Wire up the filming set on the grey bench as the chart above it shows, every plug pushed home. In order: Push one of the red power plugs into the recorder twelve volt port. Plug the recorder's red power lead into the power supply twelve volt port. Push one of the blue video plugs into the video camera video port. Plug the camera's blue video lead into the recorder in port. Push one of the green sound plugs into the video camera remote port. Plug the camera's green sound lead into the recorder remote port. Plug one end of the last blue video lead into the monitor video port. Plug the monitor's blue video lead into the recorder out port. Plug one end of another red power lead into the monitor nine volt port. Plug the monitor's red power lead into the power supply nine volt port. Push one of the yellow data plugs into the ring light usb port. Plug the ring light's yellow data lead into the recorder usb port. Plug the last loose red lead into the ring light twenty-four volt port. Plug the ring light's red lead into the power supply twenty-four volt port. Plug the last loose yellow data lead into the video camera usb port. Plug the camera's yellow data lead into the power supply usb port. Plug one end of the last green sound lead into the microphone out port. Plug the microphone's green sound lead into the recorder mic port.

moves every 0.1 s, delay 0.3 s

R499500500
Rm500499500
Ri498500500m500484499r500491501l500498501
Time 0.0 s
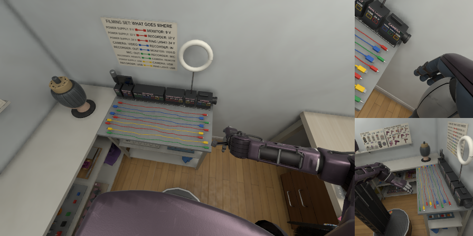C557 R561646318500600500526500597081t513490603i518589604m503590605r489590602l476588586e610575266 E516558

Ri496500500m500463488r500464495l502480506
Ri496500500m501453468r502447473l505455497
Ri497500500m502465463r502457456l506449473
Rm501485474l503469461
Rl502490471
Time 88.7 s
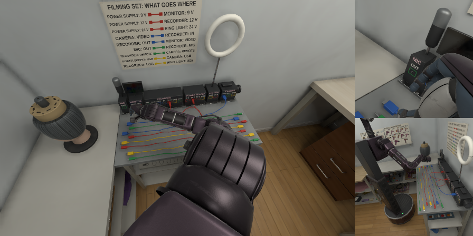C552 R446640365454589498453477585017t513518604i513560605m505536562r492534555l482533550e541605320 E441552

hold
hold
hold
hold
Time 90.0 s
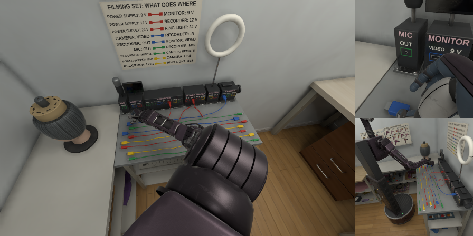C552 R437660375436576491483497599017t513518604i513560605m505536562r492534555l482533550e522610316 E441552

R500503499t500504500i500496500
R500502499t499503500i500496500
R500502499t499503500i500496500
Rt499504500i500496500
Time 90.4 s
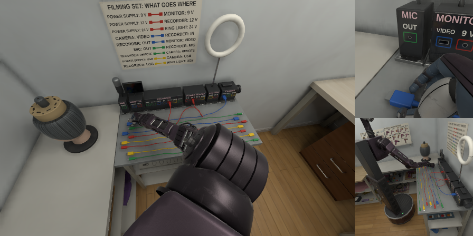C552 R435668375436576491483498598015t513520604i513558605m505536562r492534555l482533550e516610317 E441552

Ri500496500
Rt498502500i499500500
Rt498504499i500496499
Rt499509497i501492497m500500498r500500498l500500498
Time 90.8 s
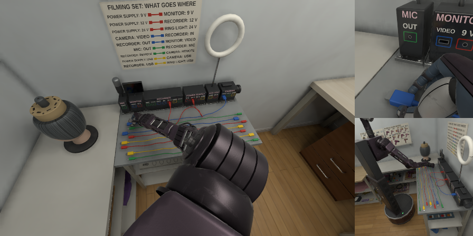C552 R435668376436576491483498598010t514522604i513554605m506536562r492534555l482533550e515610317 E441552

Rm500500497
Rt499509498i502491498r500500497
R500496499t499511497i502490497m500500497l500500498
R500487499t499512497i502489497r500500498
R501477499500504500500t500510498i501490497m500500497r500500498l501500498
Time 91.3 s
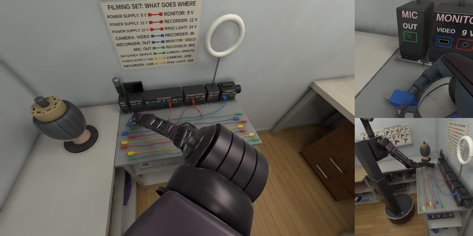C552 R435668376436576491483498598008t515524604i513552605m506536560r492534554l482533548e515610317 E441552

R505471498500510500500t500506499i500494498r500500498l501501498
R508469498501515500500i500495498m500500498r500500498
R509469499501518500500t501507498i501493498m500501498r500501498l500501499
R510472500500519500500t501509498i501492498e496511480
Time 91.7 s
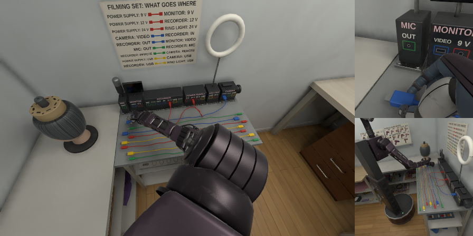C552 R436662375436577493487498599008t513524604i513552605m506536557r492534551l483533546e518611316 E441552

R512476501500519500500t501510497i501491497l499500499e494508483
R515479501501520500500t502511497i502489497m500501499r499501499l500500499e493507483
R518484501501519500500t502512497i502488496e492507484
R521489502500519500500m500500499r500501499l500501499e493506485
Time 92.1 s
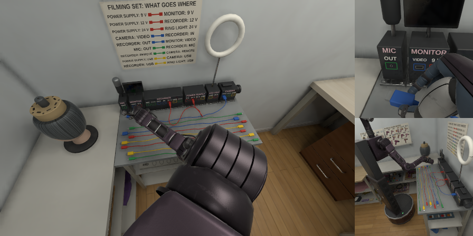C552 R440649376437577509512498599008t513524604i513552605m506537554r492534549l482534544e519616307 E441552

R524494503500519500500r500501499
R526497503500519500500t500511497r500501499
R528500504500519500500e498503491
R529501504500519500500e504501499
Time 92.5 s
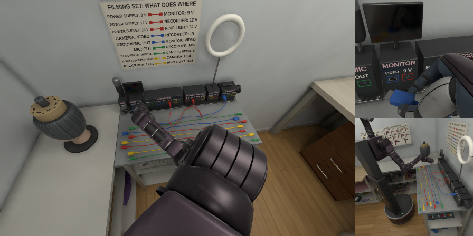C552 R449643378441577527539498592008t514524604i513552605m506538553r492535548l482535543e516619300 E441552

R529501504500519499500e504500501
R529501504500519499500e499501498
R528501504500519500500e496501497
R528501504500519500500e491501495
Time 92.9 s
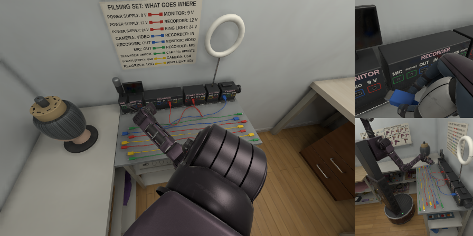C552 R460643380449576540560498580008t514524604i513552605m506538553r492536547l482535543e516620297 E441552

R529500505501519499500e489500495
R528502506500519499500
R526503507500519500500
R523507509500518500500
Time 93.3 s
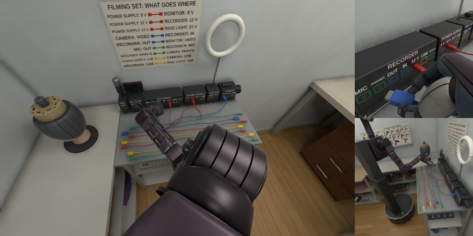C552 R472644383462577552579498561008t514524604i513552605m506538553r492536547l482535543e515621295 E441552

R519512513500518499500t500508498i501492498
R511517516500517499500t500505499i501496499
R503522518500514500500i501495499m500500501r500500501l501499501
R498520518500510500500t500507498i501493498
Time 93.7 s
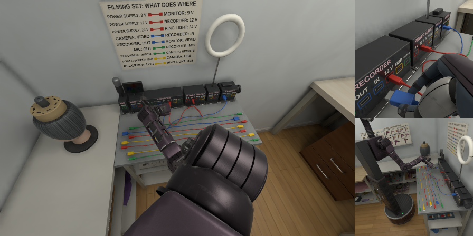C552 R485646388479577561594498535008t514524604i513552605m506538553r492536547l482535543e511620296 E441552

R497513516500506500500t500508498i501492498e482484520
R498506511t500509498i501490497r500500499e486488513
Rt500510497i501489496m500500499l500501499e494495505
R499500500t500509498i501491497
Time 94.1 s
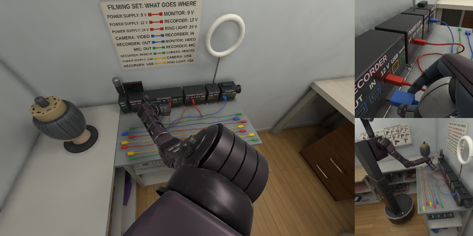C552 R487654395490577563598497518009t514524604i513553605m506538554r492536548l482535544e503614305 E441552

R500500499t500506499i501495499
Rt500505499m500500501r500500501l500499501
Rm500500502
Rr500499502l500499502
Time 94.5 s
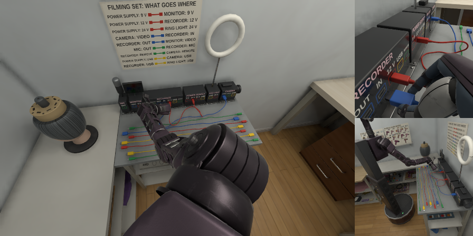C552 R486656398492577564599497516008t514524604i513552605m506538553r492536547l482535543e499611308 E441552

Rm500500502
R500499501502499500500
R500499504503499500500
R500499505502499500500
R499499504
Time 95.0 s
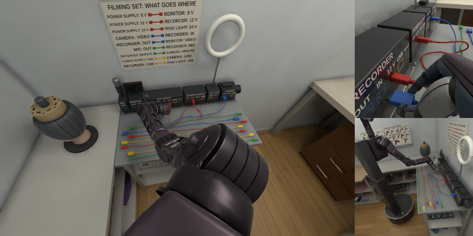C552 R486656398492577564599497516009t514524605i513553606m506538555r492535549l482534544e499611308 E441552

R499499503
R499499503501500500500
hold
hold
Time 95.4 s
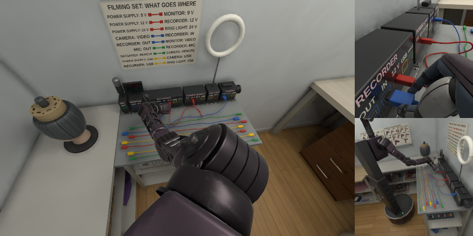C552 R486656400491575565598497517009t514524605i513553606m506537556r492535550l482534545e499610309 E441552

hold
hold
Rt502505499
hold
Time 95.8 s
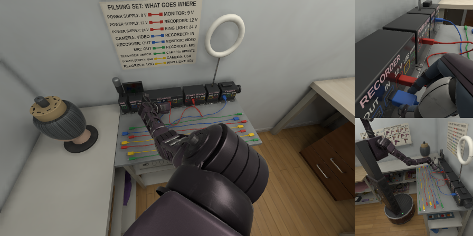C552 R486656401491575566598497517009t513524605i513553606m506537556r492535550l482534545e499610311 E441552

hold
hold
hold
Rt501507498i500494498
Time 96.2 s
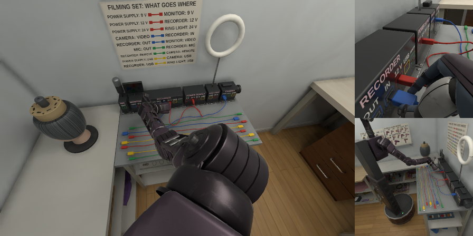C552 R486656401491575566598497517008t514524605i513552606m506537556r492535550l482534545e499610311 E441552

Rt502509498i501492498
R501499501t502515495i502487495m500500499
R501499503t502514496m500500498r500501498l500501499
R500499504t502517494i503485494
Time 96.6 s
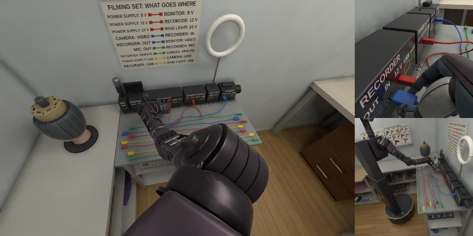C552 R485656401491575566598497517008t514524604i513551605m506537556r492535550l482534545e499610310 E441552

R499499505t503520493i503483493l500501498
R499499504t504522491i504481491m500500499
Rt505524490i504478490
Rt505527488i505475488
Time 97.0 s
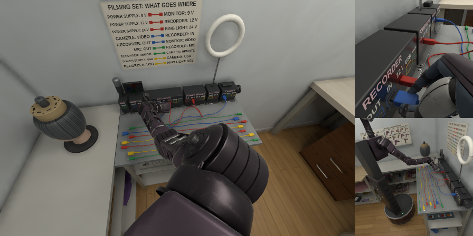C552 R486656402491575566598497517005t513526604i513550605m506538554r492536548l481535544e498609312 E441552

Ri505475487r500501499
hold
Rt506534482i508467480
R500499503t506537478i508464476
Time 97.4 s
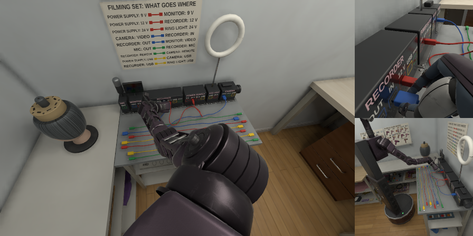C552 R485656403491575566598497517006t514526604i513551605m506538553r492536548l481535543e498608313 E441552

R500500503t506538478i509464476
R499500504
R499500505i509463475
R499499505
R499499505
